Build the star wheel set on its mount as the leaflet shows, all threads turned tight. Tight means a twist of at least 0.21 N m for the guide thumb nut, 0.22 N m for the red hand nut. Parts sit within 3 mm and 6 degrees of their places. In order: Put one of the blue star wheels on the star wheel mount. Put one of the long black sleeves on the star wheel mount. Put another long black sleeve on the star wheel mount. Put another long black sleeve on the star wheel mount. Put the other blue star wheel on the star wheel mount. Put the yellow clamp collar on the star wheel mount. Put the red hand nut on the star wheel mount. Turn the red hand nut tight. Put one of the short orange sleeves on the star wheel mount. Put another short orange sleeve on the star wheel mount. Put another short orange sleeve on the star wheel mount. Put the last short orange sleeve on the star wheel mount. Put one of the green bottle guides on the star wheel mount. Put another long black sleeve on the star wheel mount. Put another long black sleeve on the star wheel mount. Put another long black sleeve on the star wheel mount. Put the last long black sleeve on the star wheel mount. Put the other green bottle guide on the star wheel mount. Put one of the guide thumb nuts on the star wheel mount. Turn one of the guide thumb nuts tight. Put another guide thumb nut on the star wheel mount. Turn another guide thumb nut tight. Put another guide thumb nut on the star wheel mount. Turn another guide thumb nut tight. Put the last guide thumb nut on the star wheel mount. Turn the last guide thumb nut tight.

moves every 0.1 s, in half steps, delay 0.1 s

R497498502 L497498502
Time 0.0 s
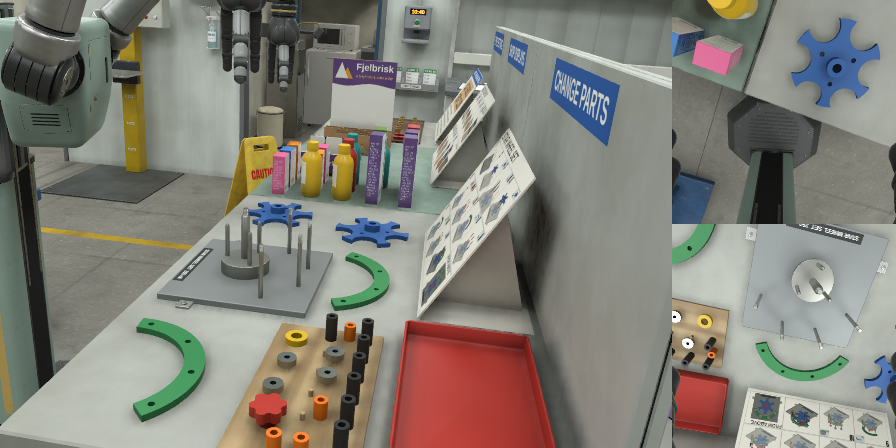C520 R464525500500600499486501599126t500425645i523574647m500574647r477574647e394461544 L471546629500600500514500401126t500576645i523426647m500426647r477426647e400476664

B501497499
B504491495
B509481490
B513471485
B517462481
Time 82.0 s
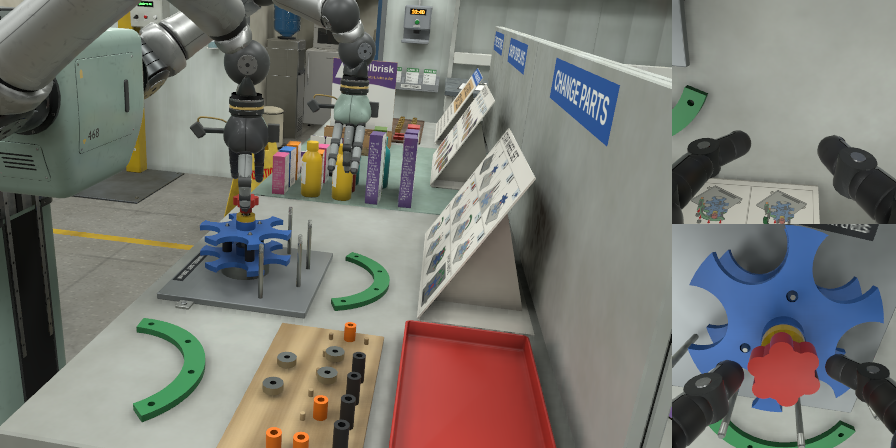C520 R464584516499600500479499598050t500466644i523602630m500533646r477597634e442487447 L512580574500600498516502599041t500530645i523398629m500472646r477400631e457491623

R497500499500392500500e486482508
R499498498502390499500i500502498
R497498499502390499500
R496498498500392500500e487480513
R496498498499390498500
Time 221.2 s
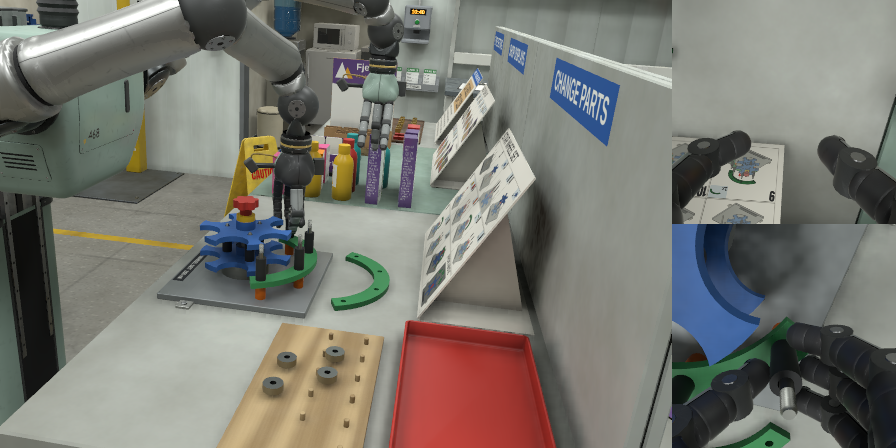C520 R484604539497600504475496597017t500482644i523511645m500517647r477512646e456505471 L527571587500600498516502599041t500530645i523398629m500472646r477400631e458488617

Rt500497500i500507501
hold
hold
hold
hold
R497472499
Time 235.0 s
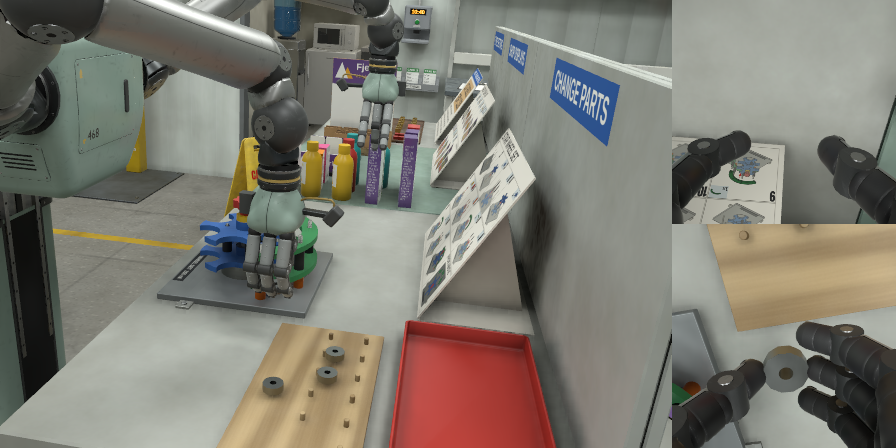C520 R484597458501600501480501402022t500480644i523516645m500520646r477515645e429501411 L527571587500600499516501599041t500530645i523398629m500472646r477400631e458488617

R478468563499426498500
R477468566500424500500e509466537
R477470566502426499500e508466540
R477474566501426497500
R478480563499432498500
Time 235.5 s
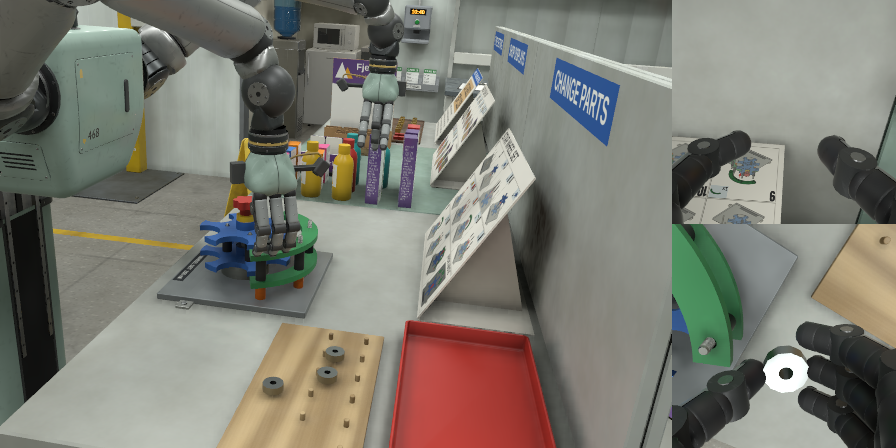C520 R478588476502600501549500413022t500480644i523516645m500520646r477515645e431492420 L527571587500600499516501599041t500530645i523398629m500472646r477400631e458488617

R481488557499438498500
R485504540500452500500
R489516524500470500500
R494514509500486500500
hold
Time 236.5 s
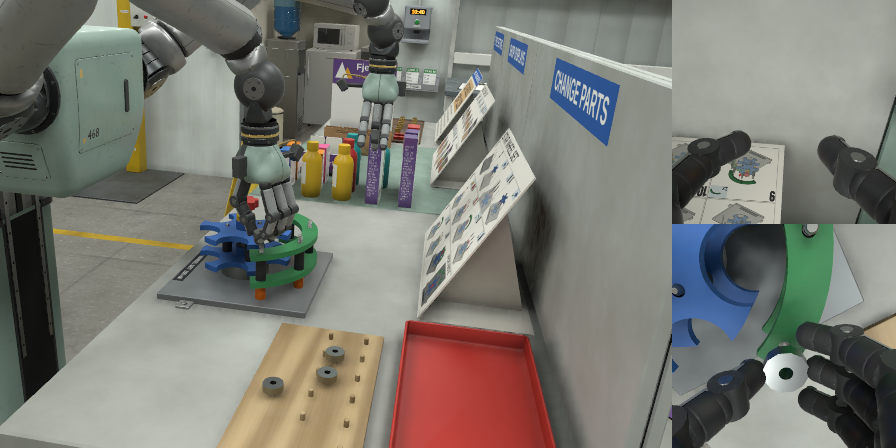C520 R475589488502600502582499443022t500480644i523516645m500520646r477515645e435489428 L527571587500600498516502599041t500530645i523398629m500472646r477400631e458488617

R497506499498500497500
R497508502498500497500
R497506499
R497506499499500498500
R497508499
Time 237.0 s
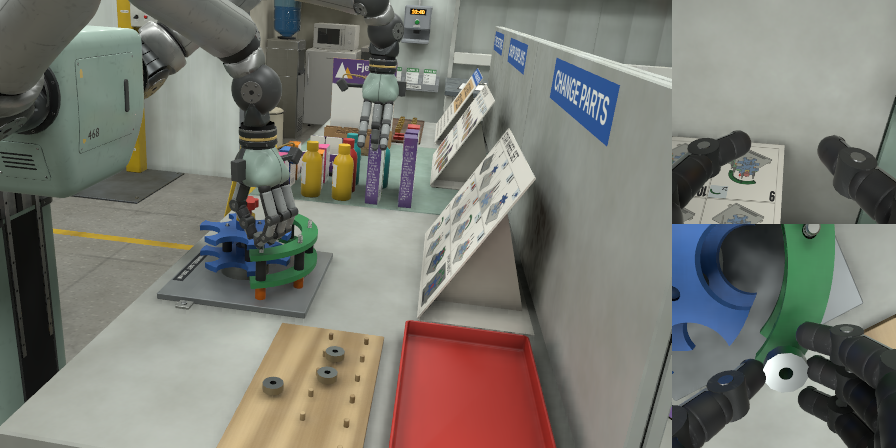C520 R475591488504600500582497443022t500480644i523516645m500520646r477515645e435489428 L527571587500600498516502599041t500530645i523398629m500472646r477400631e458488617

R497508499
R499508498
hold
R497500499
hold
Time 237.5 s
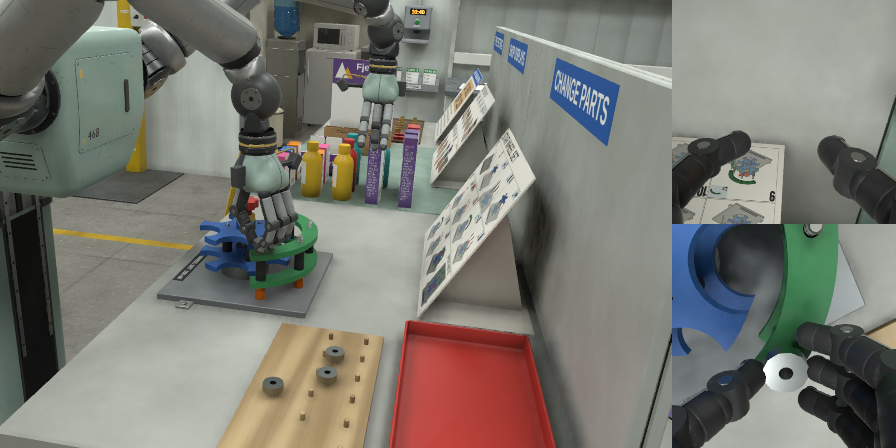C520 R475593488505600500582496444022t500480644i523516645m500520646r477515645e436490428 L527571587500600498516501599041t500530645i523398629m500472646r477400631e458488617

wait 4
R498500497
hold
hold
R497498499
hold
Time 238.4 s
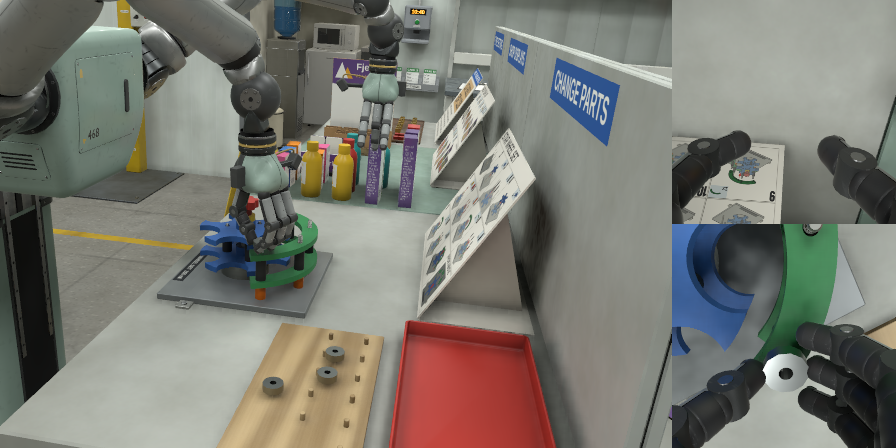C520 R475593488505600500582496443022t500480644i523516645m500520646r477515645e436490428 L527571587500600498516502599041t500530645i523398629m500472646r477400631e458488617

Rt500504499i500499500m500493498r500499500
R497502499t500507498i500498499m500492497r500497499
R497506499500508500500m500491497
R497504499500546500500e509506506
R497502499500588500500t500507498i500499500r500499500
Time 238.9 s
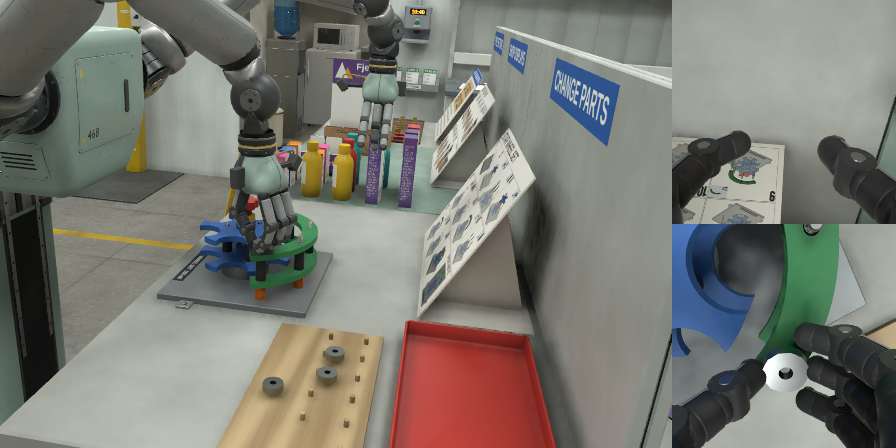C520 R474594488505600500581496442022t500481644i523515645m500520646r477513645e437491428 L527571587500600498516502599041t500530645i523398629m500472646r477400631e458488617

R497502499501606502500
R500500500501610502500e516516507
R499500498500612500500i500499500
R499502498500610500500
R499502498500610500500t500506498m500492498
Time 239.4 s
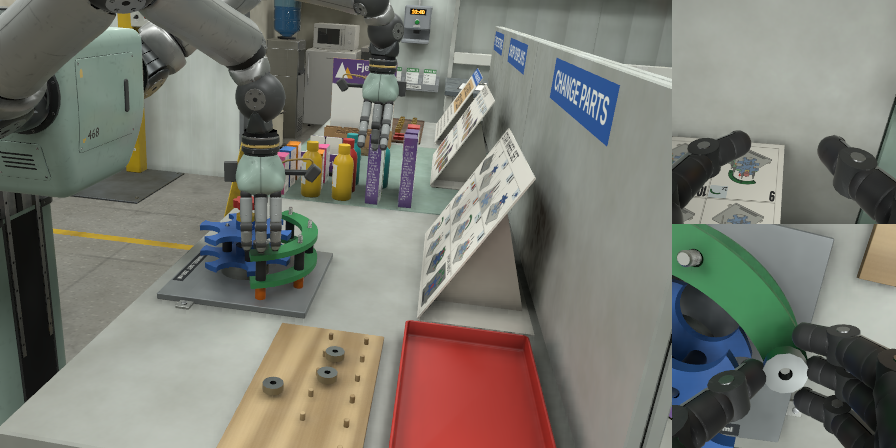C520 R475594488502600497502497400022t500481644i523514645m500520646r477512645e440494429 L527571587500600498516502599041t500530645i523398629m500472646r477400631e458488617

R499500498501610502500i500501500r500501500e511516503
R499500498501610502500t500505499i500501501e501498506
R499502498498610501500e501498506
R499500498498610501500
R498502497500610500500m500493498e505514492
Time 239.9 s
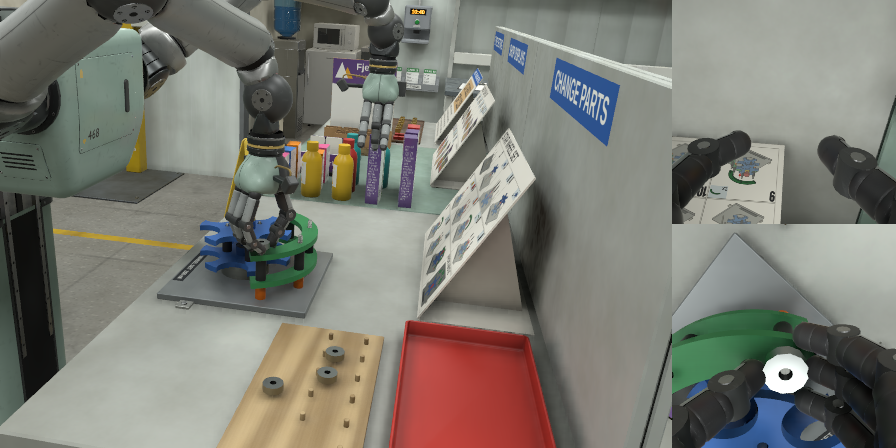C520 R475594488497600497415496448022t500480644i523515645m500520646r477513645e441496430 L527571587500600498516502599041t500530645i523398629m500472646r477400631e458488617

R500502496500610500500t500504499e499500494
R498500497501610502500i500501500r500501501
R498502497501608502500m500494499e499516484
R498502497500610500500t500503499m500493498
R498500497500612500500m500494498e496508486
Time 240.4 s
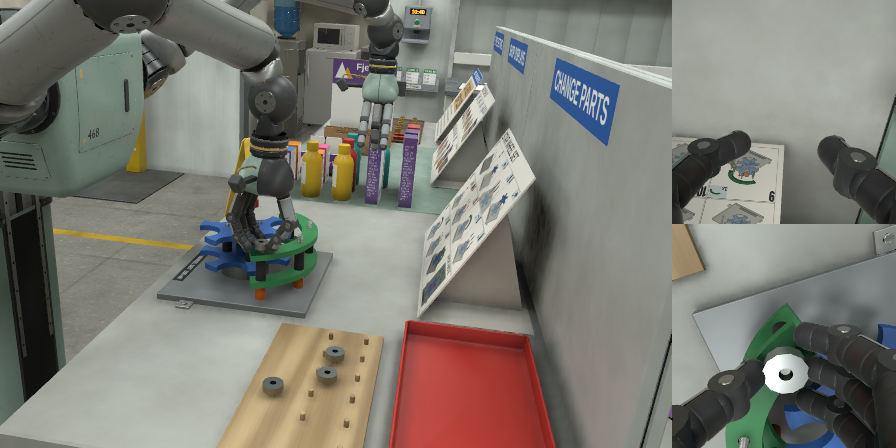C520 R475594488495600501411495546022t500481644i523515646m500520646r477514646e441499427 L527571587500600498516502599041t500530645i523398629m500472646r477400631e458488617

R496500498500612500500t500502499e493500488
R496500498500610500500t500502500
R496500498500608500500t500503500m500493499e499516484
R496500498500610500500t500504499i500499500r500499500
R496502498500610500500e496502490
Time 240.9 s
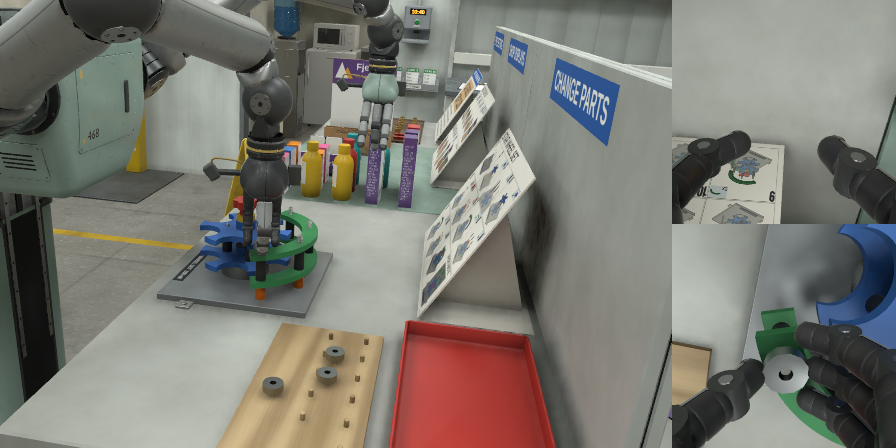C520 R475594488498600504495495600022t500480645i523516646m500520646r477514646e440501423 L527571587500600498516502599041t500530645i523398629m500472646r477400631e458488617

R496502498501610502500e493492497
R496500498500612500500t500502499i500501500m500494498r500501500
R496500498500610500500t500501500m500495499e502510496
R497502499500602500500m500496499
R497500499500566500500t500501500i500499500m500499500r500499500
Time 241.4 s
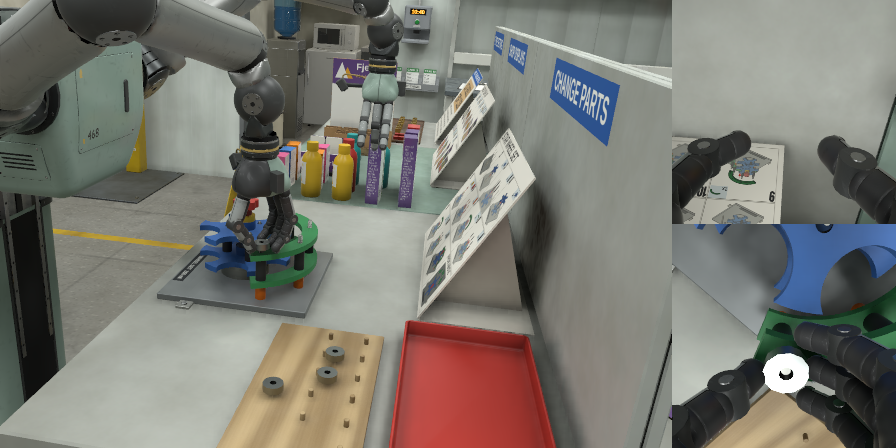C520 R475594487502600504583496555022t500480644i523515646m500520647r477514646e439502421 L527571587500600498516502599041t500530645i523398629m500472646r477400631e458488617

R497500499500528500500t500501500i500499500m500501500r500499500
R497500499502508499500t500500499i500501500r500501500
R497500499t500499500m500501500
Rt500498500i500502500m500501500r500502500
Rt500496500i500503500m500503500r500503500
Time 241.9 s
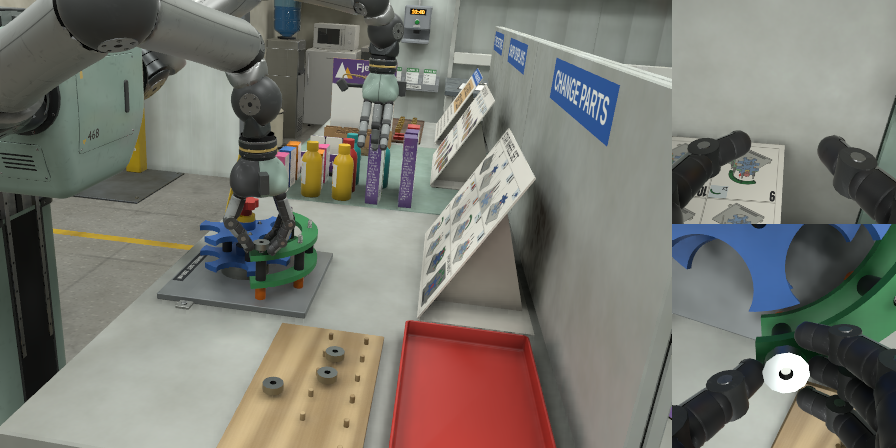C520 R475594487504600504596495527025t500479644i523516646m500522647r477515646e439503421 L527571587500600499516501599041t500530645i523398629m500472646r477400631e458488617

Rt500495500i500506500m500504500r500507500
R497498499500496500500i500506501m500503500r500508501
R498496501497460502500i500505501m500501500e505488516
R499492503492414505500m500499500e502456537
R499492503493390504500e497452540
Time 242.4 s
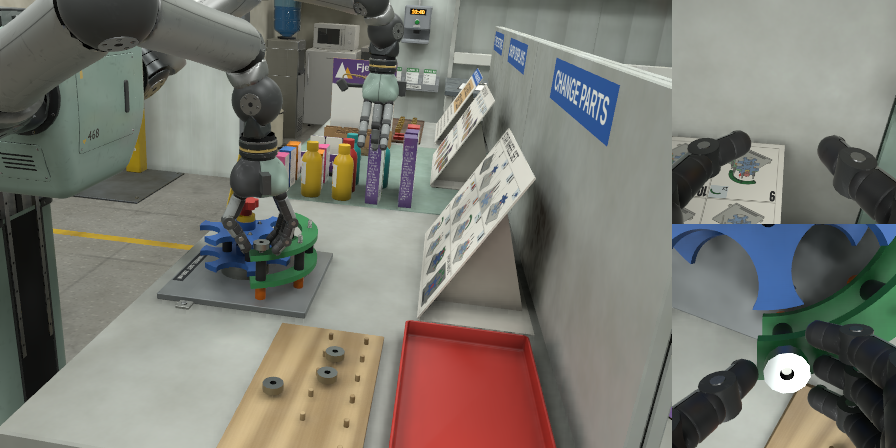C520 R474594487502600503592497539033t500475645i523522646m500526647r477522647e440502422 L527571587500600499516501599041t500530645i523398629m500472646r477400631e458488617

R499496503497384499500i500501500r500501500e493468523
R497498499499382498500e500492507
R498498497500380500500
R498500497500384500500
R499500498500382500500e495482510
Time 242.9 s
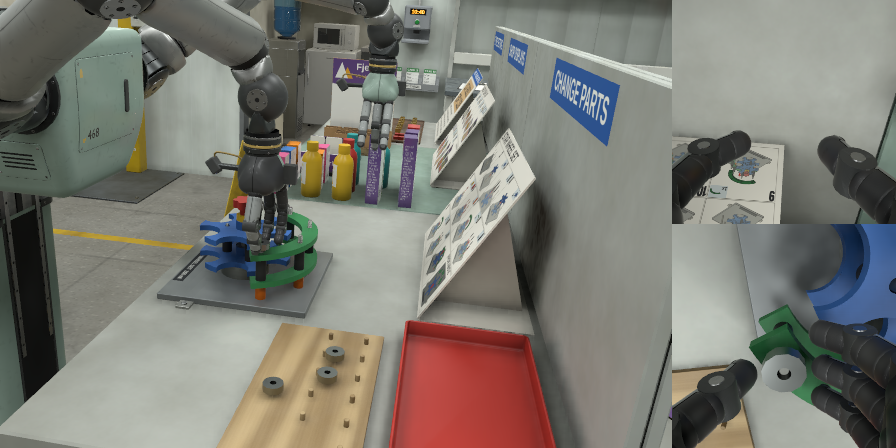C520 R475594488500600501510499600033t500474645i523524647m500525647r477524647e439495427 L527571587500600498516502599041t500530645i523398629m500472646r477400631e458488617

R498498501499384498500
R497498502501380497500
R497498499502382499500e493482511
R499498498500382500500
R498498501499382498500
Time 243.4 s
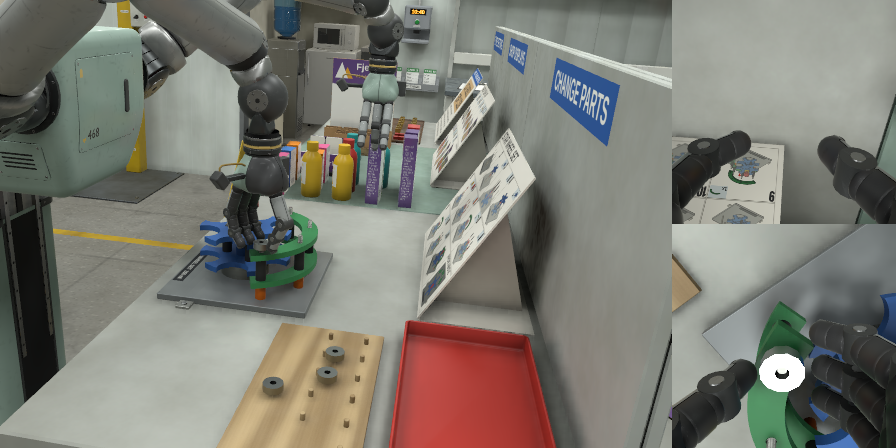C520 R475594488500600501416499554033t500474645i523524647m500525647r477524647e437490429 L527571587500600498516502599041t500530645i523398629m500472646r477400631e458488617

R496500500499384498500e493482516
R497498499500382500500
R497498499500384500500
R499498498502384499500e492482517
R497498499502384499500i500499500m500498500r500499500e494486513
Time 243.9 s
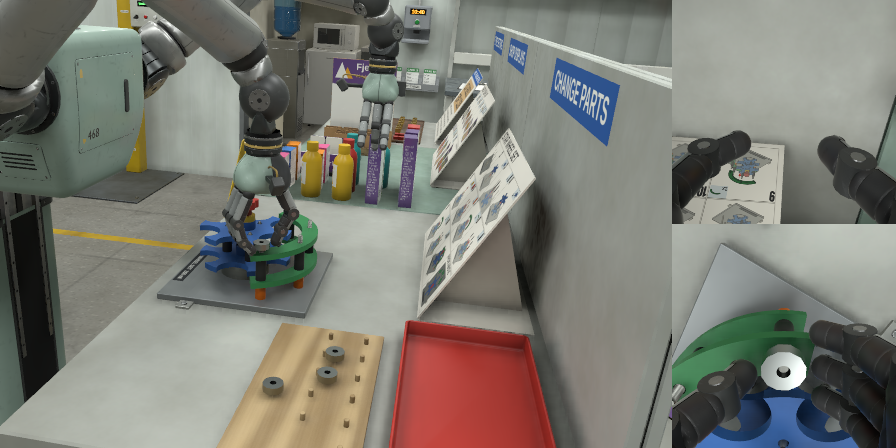C520 R475594488500600500415500448033t500474645i523524647m500525647r477524647e435485433 L527571587500600498516502599041t500530645i523398629m500472646r477400631e458488617

R497498499501384497500t500504500i500495500m500495500r500495500e499496506
R497500499499382498500m500494500e505508497
R499500498499382498500t500504500i500495500r500495500
R499498498500384500500t500501500i500499500m500499500r500499500e504504500
R497498499500422500500t500502500i500499500m500497499r500499500e507510493
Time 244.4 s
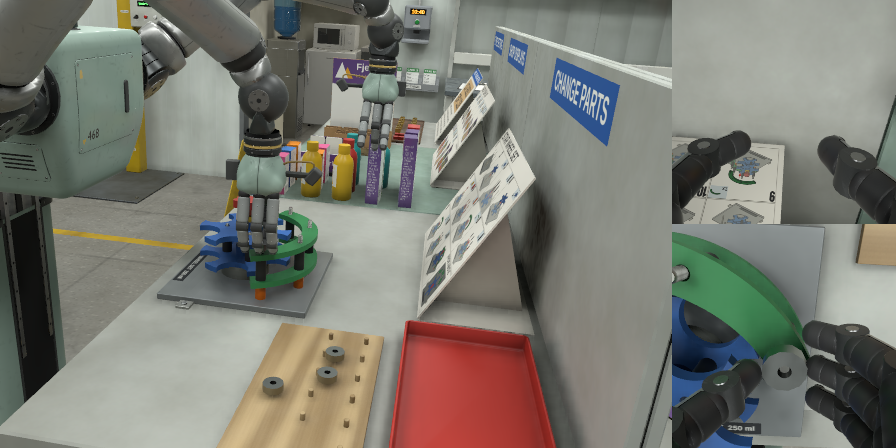C520 R475594488500600500507500400026t500477645i523519647m500521647r477519647e434483435 L527571587500600498516502599041t500530645i523398629m500472646r477400631e458488617

R497500499500474500500t500506498i500498499m500496498r500497499
R497498499500534500500t500509497i500496498m500494498r500495498
R497498499500584500500
R497498499500608500500t500509497i500496499m500493498r500496499
R499498498500614500500e510518489
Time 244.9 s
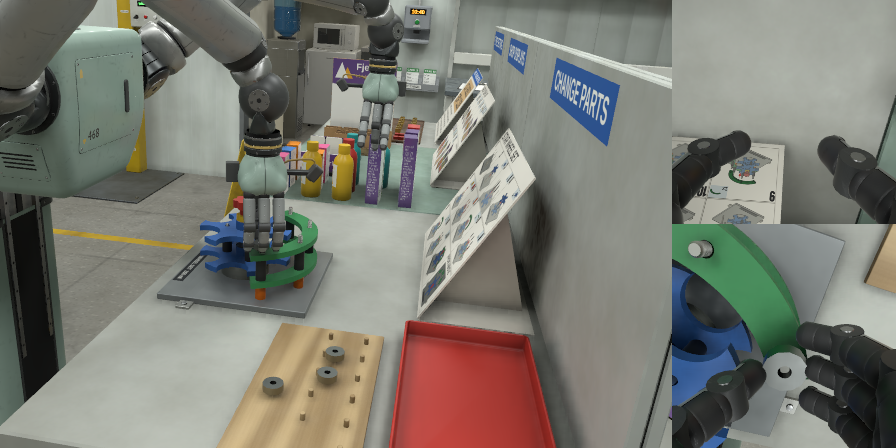C520 R475594488500600500511500401022t500480644i523516645m500520647r477515645e435486432 L527571587500600498516502599041t500530645i523398629m500472646r477400631e458488617

R499498498500618500500m500492498
R498498497500620500500
R496498498500616500500e508518490
R496498498500616500500t500507498
R496498498500618500500t500506498
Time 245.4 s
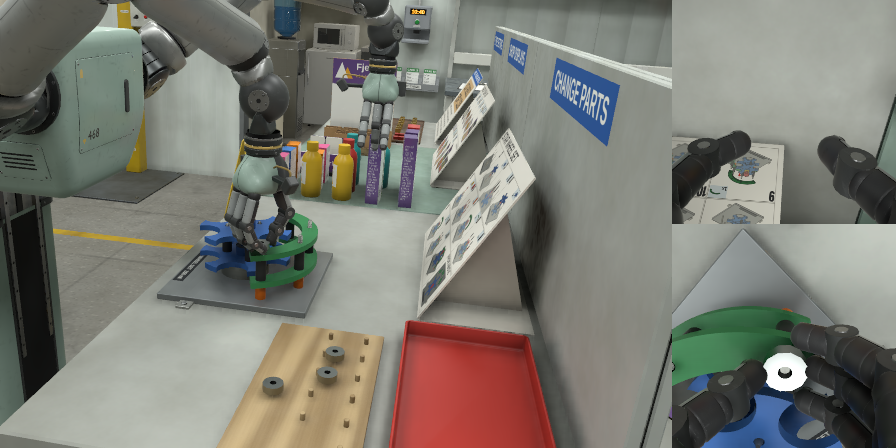C520 R475594488500600501417500444022t500480644i523513645m500520647r477513645e437491429 L527571587500600498516502599041t500530645i523398629m500472646r477400631e458488617

R496498498501618502500m500493498r500501500e509518492
R496498498501616502500t500506498
R496498498500618500500i500501501e504508500
R497500499500618500500
R497498499500618500500t500505499e507514496
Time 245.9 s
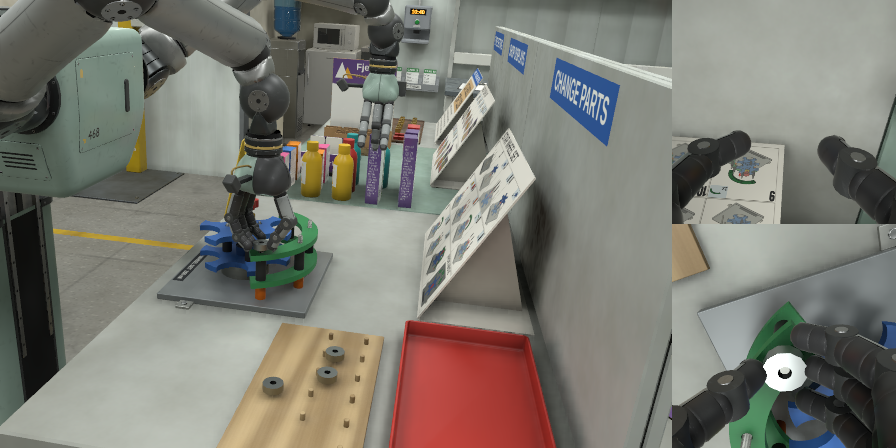C520 R475594488500600501413499549022t500480644i523514645m500520647r477513645e439495427 L527571587500600498516502599041t500530645i523398629m500472646r477400631e458488617

R496498498500616500500
R496498498500616500500r500500501e507516496
R497498499501616502500e505510497
R496498500501616502500t500504499m500494499e500496504
R496498500500618500500t500503499i500501500r500501500e500498504
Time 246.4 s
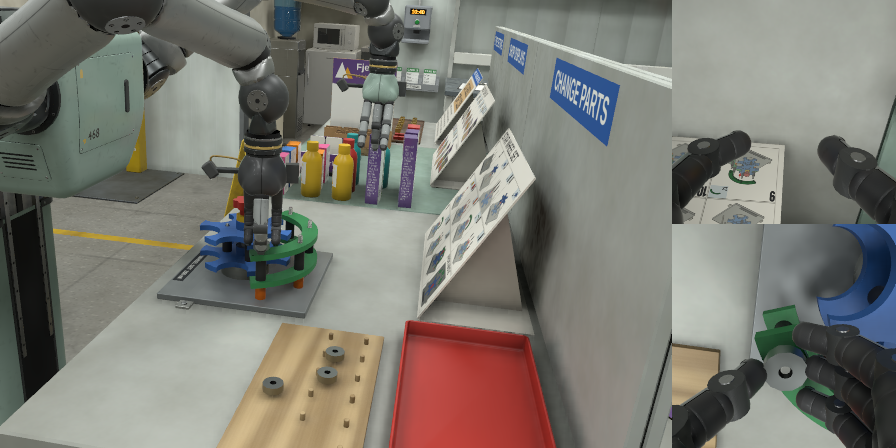C520 R475594488500600501504499600022t500480644i523514646m500520647r477514646e440499425 L527571587500600498516502599041t500530645i523398629m500472646r477400631e458488617

R497500499500618500500t500502499m500495499
R497500499500618500500t500501500i500502501r500502501e503508498
R497498499500614500500t500501500m500496499
R497498499500580500500t500501500i500501500m500498500r500501500e504504500
R497500499500536500500t500501500i500499499m500501500r500499499
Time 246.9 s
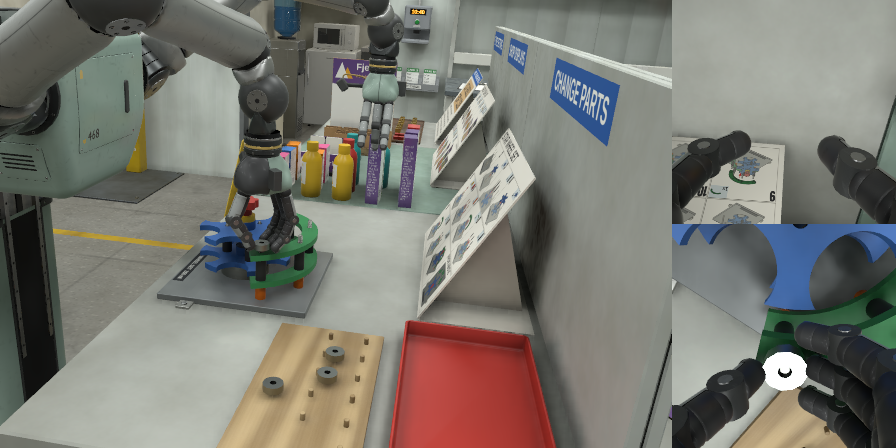C520 R475594488500600500591500542023t500479645i523516646m500520647r477516646e440499425 L527571587500600498516501599041t500530645i523398629m500472646r477400631e458488617

Rt500500499i500500499
Rt500499500m500501500r500501500
Ri500502500m500501500
Rt500497500i500503500m500502500r500503500
Rt500495500i500506500m500504499r500507500
Ri500506501m500503499r500507500
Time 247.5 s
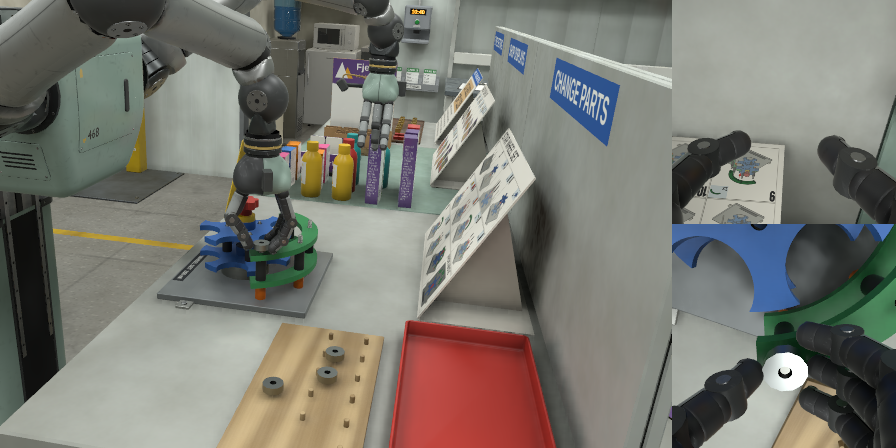C520 R475594488500600500596500527027t500478645i523517645m500522648r477516646e441499425 L527571587500600498516502599041t500530645i523398629m500472646r477400631e458488617

R497498499500474500500t500498500i500505501r500506501
R497498499500428500500i500503501m500500499
R497498499502394499500m500499500e494486506
R497498499502384499500i500501500
R499498498499382498500e495482510
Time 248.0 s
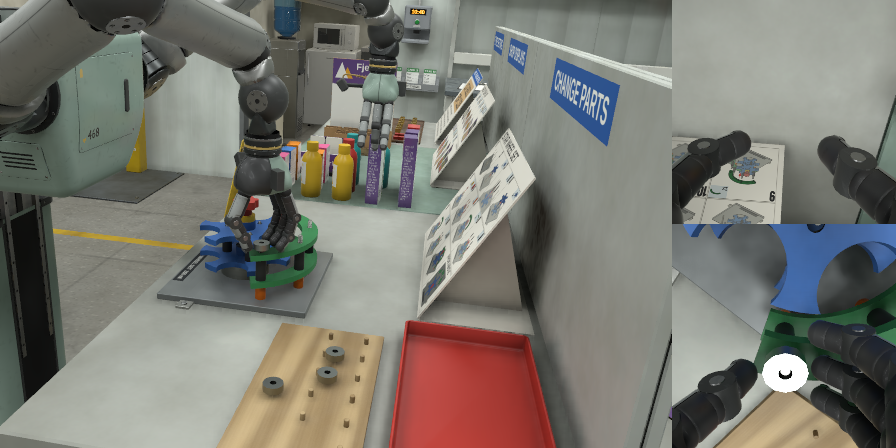C520 R475594488500600501574500567032t500474645i523523646m500524646r477523647e440498425 L527571587500600498516502599041t500530645i523398629m500472646r477400631e458488617

R500498500499384498500
R498498501500384500500e496482512
R497500499500384500500
R496498498499380498500e493482511
R497498499500382500500
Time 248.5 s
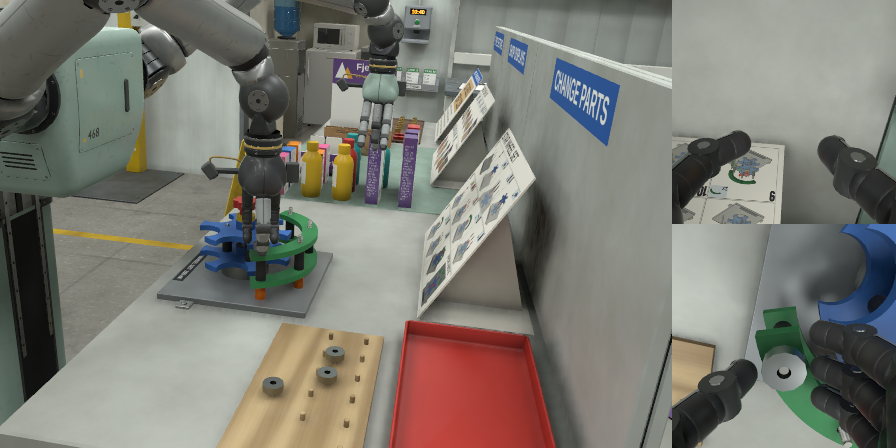C520 R475594488500600501474499596032t500474645i523524646m500524647r477524647e438493428 L527571587500600498516502599041t500530645i523398629m500472646r477400631e458488617

R498498501500384500500e494482513
R497500499500384500500
R497498499501382497500e492480514
R497498499502384499500
R497498499500382500500
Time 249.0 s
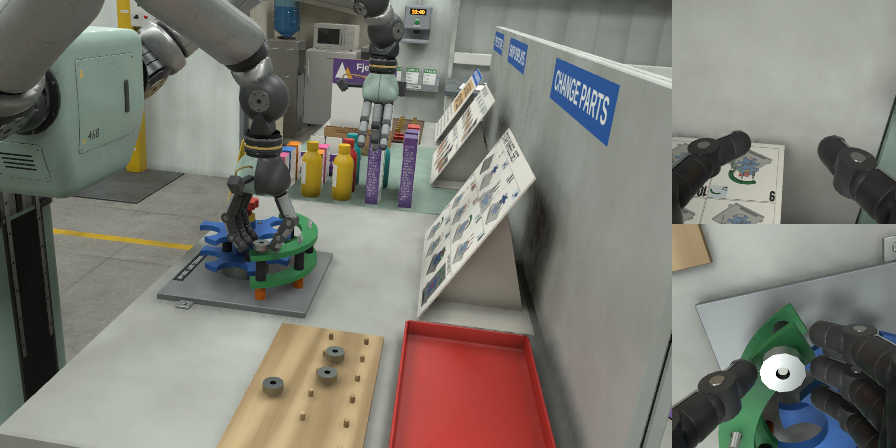C520 R475594488500600501402500519032t500474645i523524646m500524647r477524647e436488431 L527571587500600499516501599041t500530645i523398629m500472646r477400631e458488617

R499500498499384498500e494482518
R499498498501382497500
R497498499502382499500e497494507
R497498499500384500500t500503500i500497500m500497500r500496500e502502503
R497500499499384498500t500505500i500495500m500495500r500495500
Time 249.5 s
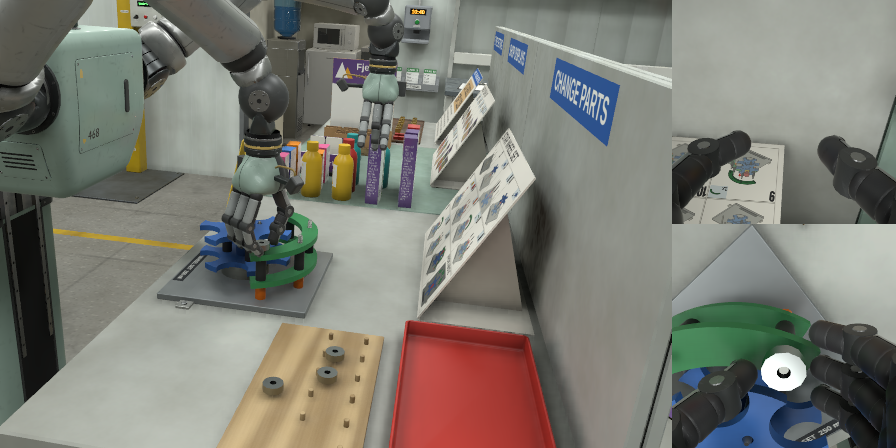C520 R475594488500600501439500421032t500474645i523524646m500524647r477524647e434483434 L527571587500600498516502599041t500530645i523398629m500472646r477400631e458488617

R497498499501380497500m500495500r500495500e504504500
R497498499500382500500t500501500i500499500m500499500r500499500
R497500499500410500500t500504498i500499499m500497499r500498499
Rt500508497i500497499m500495498r500497498
R497498499500516500500t500511496i500495498m500493498r500494498
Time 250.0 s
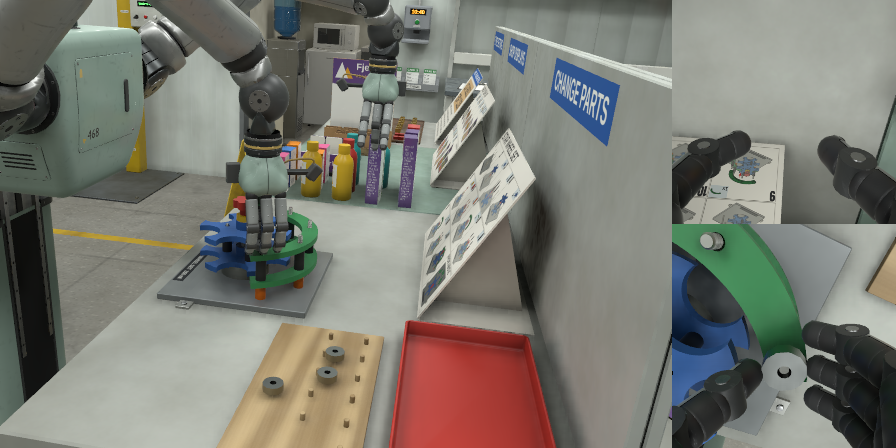C520 R475594488500600500536501407025t500478645i523520646m500521647r477519646e434483435 L527571587500600499516501599041t500530645i523398629m500472646r477400631e458488617

R499498498500570500500t500509497i500496499
R499498498500604500500t500508498r500497500
R499498498500616500500m500493498e509520485
R498498497500616500500i500499500m500492498
R498498497500616500500r500499500
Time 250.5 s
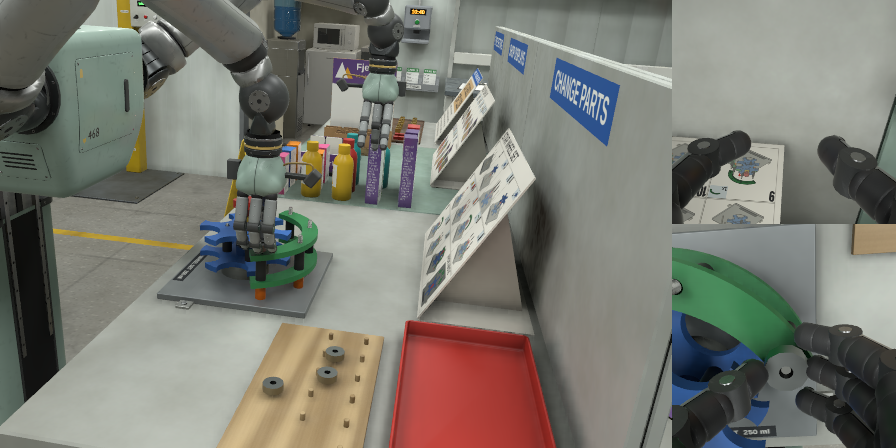C520 R475594488500600501474500404022t500481644i523515645m500520647r477513645e435486432 L527571587500600498516502599041t500530645i523398629m500472646r477400631e458488617

R496498498500618500500e510520489
R496498498501618502500t500507498
R496500498501618502500t500506498m500493498r500501500e508518490
R496498498500616500500i500501501
R496498498500620500500t500505499m500494499
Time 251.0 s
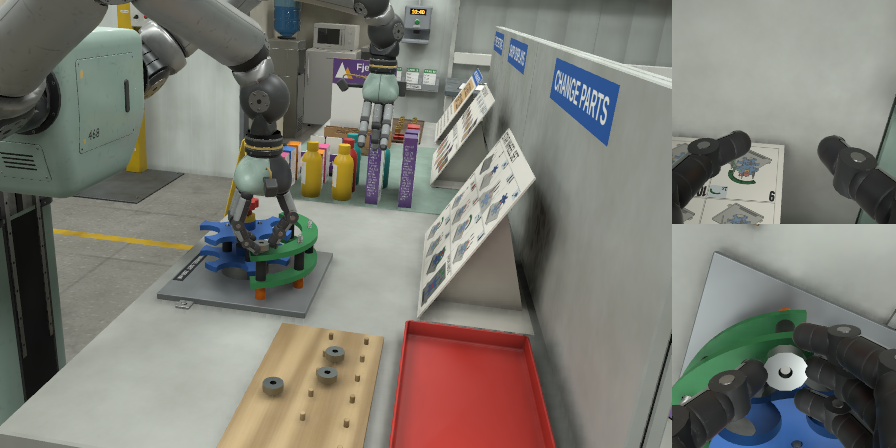C520 R475594488500600501402500479022t500481644i523514645m500520647r477513645e437491429 L527571587500600498516502599041t500530645i523398629m500472646r477400631e458488617

R496500498500618500500r500501501e509520492
R496500498501618502500t500505499m500495499e508512497
R496498500501618502500t500504499r500501501e504508500
R496500500500616500500t500503499i500501500m500496499r500501500
R496500500500618500500t500502499i500502500r500502500e508516495
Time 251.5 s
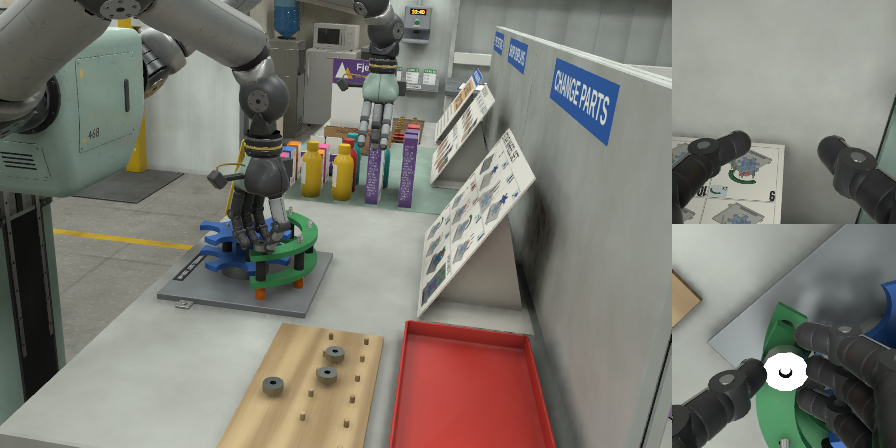C520 R475594488500600501438499578022t500480645i523516646m500520647r477515646e439495427 L527571587500600498516502599041t500530645i523398629m500472646r477400631e458488617

R497498499501618502500t500501499m500497499
R497500499501618502500i500502501
R497500499500618500500t500503499i500500501m500496498e504510500
R497498499500616500500t500506498i500498499m500494498r500498499e501500502
R497498499500618500500t500508498i500497499r500497499e499492506
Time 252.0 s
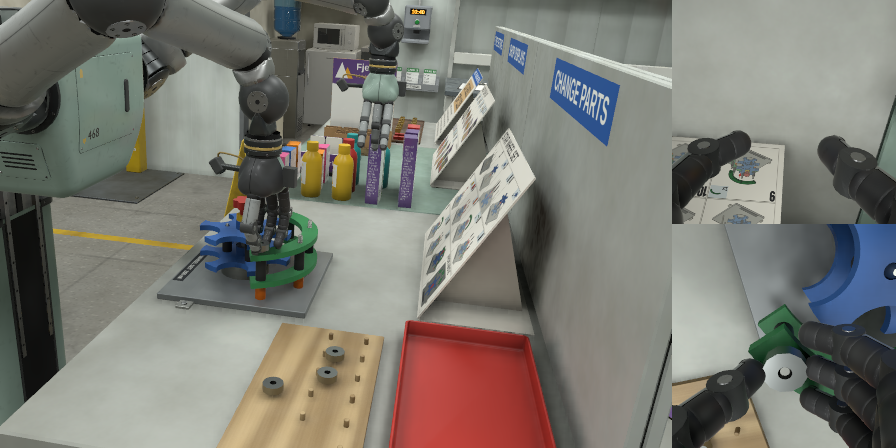C520 R475594488500600501542500591023t500480644i523518646m500520647r477516646e440499425 L527571587500600498516502599041t500530645i523398629m500472646r477400631e458488617

R497498499500618500500m500493498e499494506
R498498501500592500500t500503499i500499500m500497499r500499500
R500498500502548499500t500499500i500502501m500499500r500502501
R500498500502514499500m500501500
R497498499500502500500t500499500i500503501r500503501
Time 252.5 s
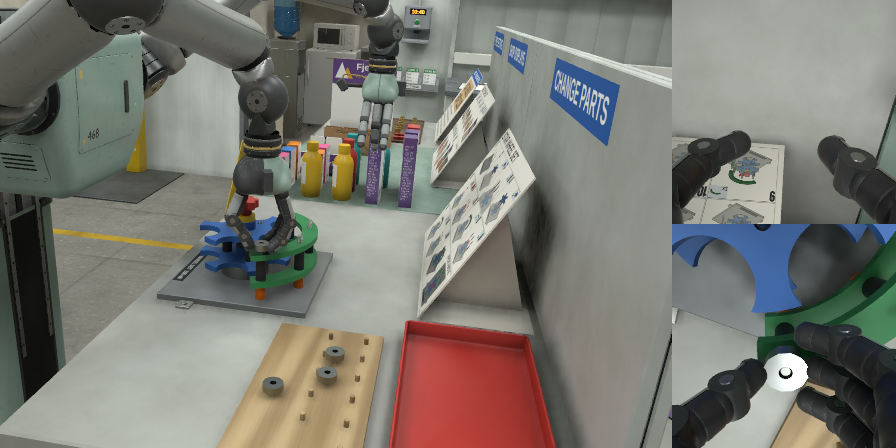C520 R475594488500600501596500527023t500480645i523516646m500521647r477514645e440499425 L527571587500600498516502599041t500530645i523398629m500472646r477400631e458488617

Rt500499500m500501500r500503500
Rt500498500i500503500m500502500r500503500
Rt500496500i500504500m500504500r500504500
Rm500503500
R497500499500482500500i500504500m500501500r500504500
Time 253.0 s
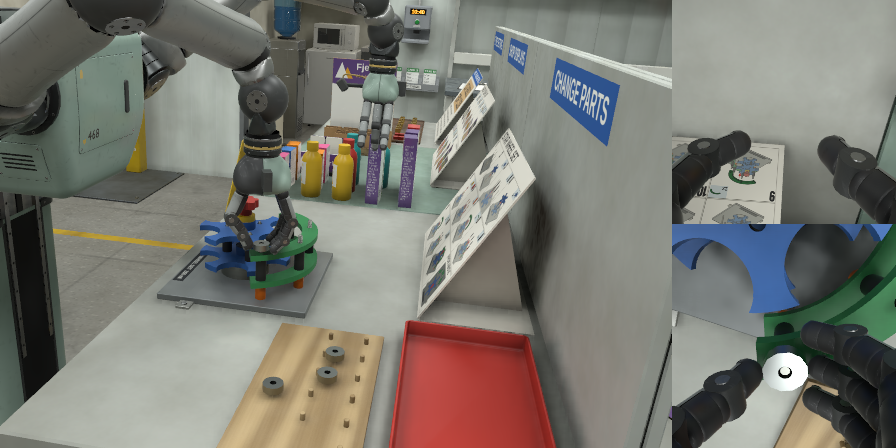C520 R475594488500600501597500526028t500477645i523520646m500523647r477519646e440499425 L527571587500600498516501599041t500530645i523398629m500472646r477400631e458488617

R497498499500436500500r500504500e497488507
R500498500500398500500t500499500
R497498499500384500500e495480510
R497498499502382499500i500501500
R497498499501382497500
